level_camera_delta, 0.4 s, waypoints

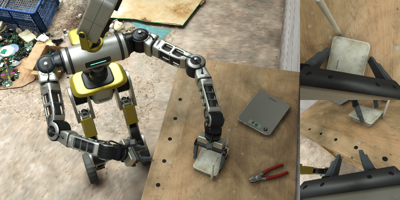R -103 1535 958, 72 62 32, 41 0 -91, 50. L 163 1575 938, -12 93 -36, -88 6 47, 110. Camera 1617, -4 77 63, 100 6 0

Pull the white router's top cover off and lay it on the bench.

R500500500 L505504498501500503500
